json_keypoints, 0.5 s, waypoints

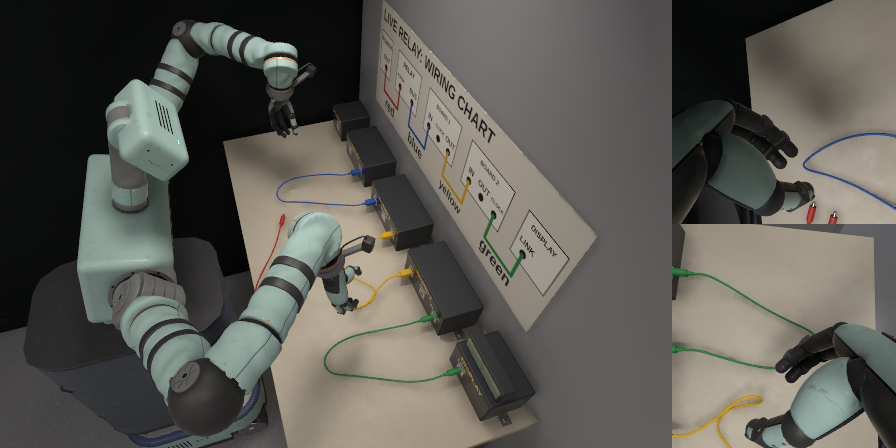R 500 -271 194, 58 38 -72, -38 -66 -65, 46, tips 13 10 104, 17 69 105, 4 69 105. L 483 218 224, 26 -39 -88, 52 -72 47, 24, tips 13 -21 105, 18 -58 105, 3 -58 106. Base. Camera 335 -695 926, 18 62 -76, 96 -29 -1
{"right": {"points": [430.9, -316.7, 280.5, 512.4, -249.1, 214.9, 487.5, -293.2, 172.1], "thumb": [12.9, 9.9, 104.4], "index": [17.3, 68.8, 105.4], "middle": [3.7, 68.8, 105.1]}, "left": {"points": [452.4, 265.2, 330.0, 494.5, 202.3, 234.3, 471.9, 233.8, 213.8], "thumb": [12.5, -21.1, 104.5], "index": [18.2, -57.5, 105.1], "middle": [2.9, -57.6, 105.5]}, "base": [0.0, 0.0, 0.000]}

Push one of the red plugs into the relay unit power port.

{"right": {"points": [430.6, -316.9, 280.6, 512.2, -249.0, 215.3, 487.1, -293.5, 172.1], "thumb": [13.0, 9.4, 104.6], "middle": [3.7, 68.9, 105.1]}, "left": {"points": [447.4, 115.3, 250.3, 473.7, 101.7, 131.9, 436.1, 124.2, 129.2], "thumb": [12.6, -21.2, 104.5], "middle": [3.0, -58.2, 105.5]}}
